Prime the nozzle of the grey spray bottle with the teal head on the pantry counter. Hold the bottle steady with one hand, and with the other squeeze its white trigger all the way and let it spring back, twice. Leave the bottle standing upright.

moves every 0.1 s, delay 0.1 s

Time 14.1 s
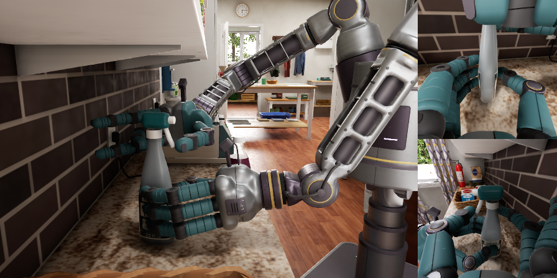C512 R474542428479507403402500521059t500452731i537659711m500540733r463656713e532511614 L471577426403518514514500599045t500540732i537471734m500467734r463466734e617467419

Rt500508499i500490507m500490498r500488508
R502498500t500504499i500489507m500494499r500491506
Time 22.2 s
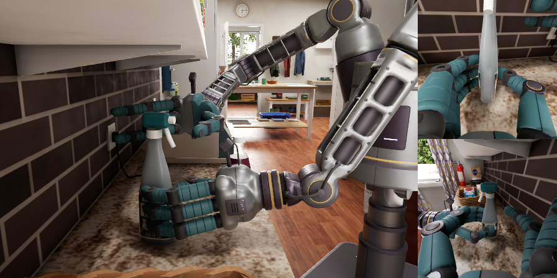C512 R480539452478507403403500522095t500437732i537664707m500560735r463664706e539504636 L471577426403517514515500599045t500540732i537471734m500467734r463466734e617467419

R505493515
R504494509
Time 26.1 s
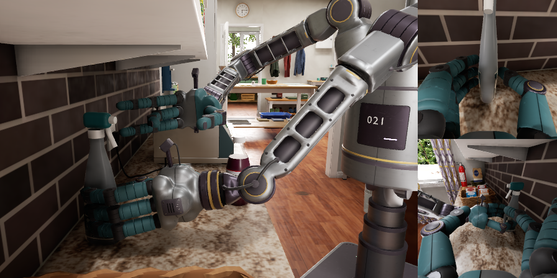C512 R481536458479507403402500521095t500437732i537664707m500560735r463664706e541499642 L440577426403518514514500599052t500543732i537467735m500463735r463462735e604487440

Lt500501500i500492500
hold
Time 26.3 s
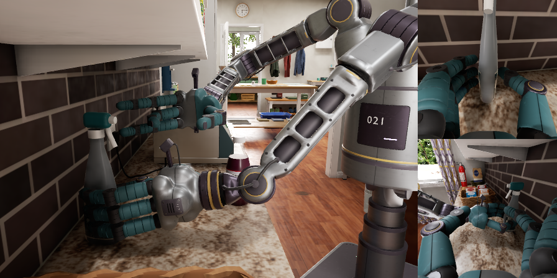C512 R481536458479507403402500521095t500437732i537664707m500560735r463664706e541499642 L440578426403518514514500599057t500545732i537461735m500459735r463459735e604487440

Lt500502500i500496500m500497500r500497500
Lt500503500i500496500m500497500r500497500
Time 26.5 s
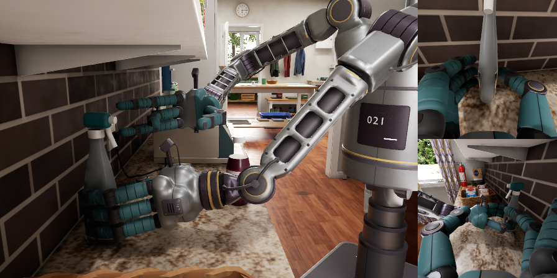C512 R481536458479507403402500521095t500437732i537664707m500560735r463664706e541499642 L440578426403518514514500599058t500545732i537458735m500458735r463458735e604487440

Li500497500m500497500
hold
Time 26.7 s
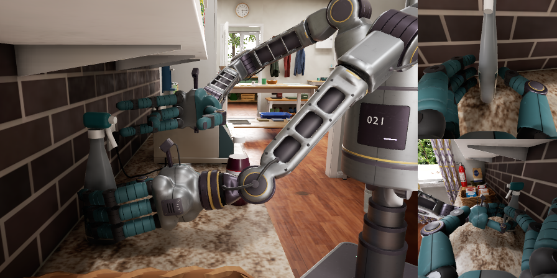C512 R481536458479507403402500521095t500437732i537664707m500560735r463664706e541499642 L440578426403518514514500599062t500546732i537456735m500456735r463456735e604487440

Lt500503500i500498500m500497500r500498500
Lt500504500i500497500m500497500r500496500
Lt500503500r500497500
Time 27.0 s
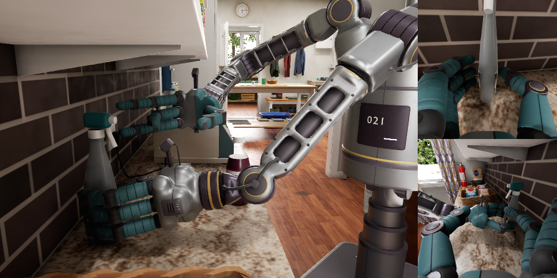C512 R481536458479507403402500521095t500437732i537664707m500560735r463664706e541499642 L440578426403518514514500599066t500548732i537454735m500454735r463455735e604487440

hold
L503497500t500502500i500498500m500498500r500498500
L505497500t500503500i500496500m500496500r500497500
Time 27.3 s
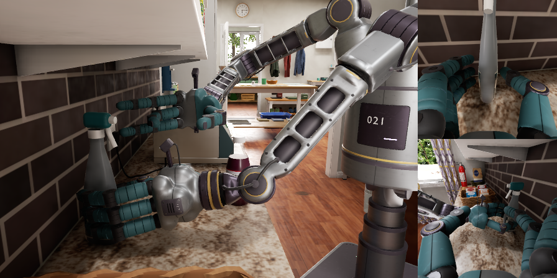C512 R481536458479507403402500521095t500437732i537664707m500560735r463664706e541499642 L440578426403518514514500599069t500550732i537452735m500453735r463452735e604487440

L508496499i500497500m500497500
L513496499t500505500i500495500m500495500r500495500
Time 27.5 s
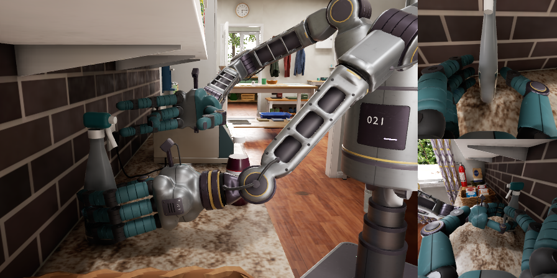C512 R481536458479507403402500521095t500437732i537664707m500560735r463664706e541499642 L441577426403517514514500599072t500551732i537451735m500451735r463451735e604486440

L518494498t500503500i500498500m500498500r500498500
L522493497t500507500i500494500m500494500r500494500
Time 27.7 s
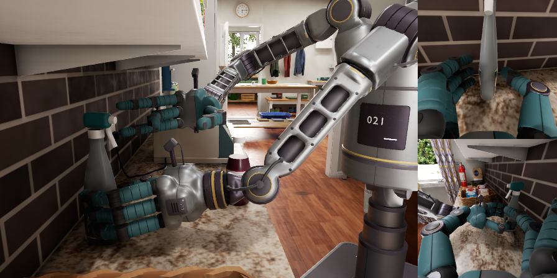C512 R481536458479507403402500521095t500437732i537664707m500560735r463664706e541499642 L443577425402518513514500599075t500553732i537449735m500449735r463449735e605484437

L526492496r500495500
L530492496
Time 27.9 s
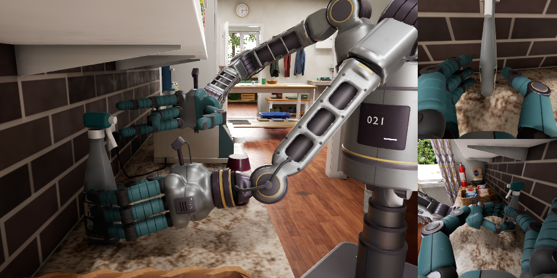C512 R481536458479507402402500521095t500437732i537664707m500560735r463664706e541499642 L447576425402517513513500599080t500555732i537447735m500447735r463447735e607479433

L531490496
L531489496
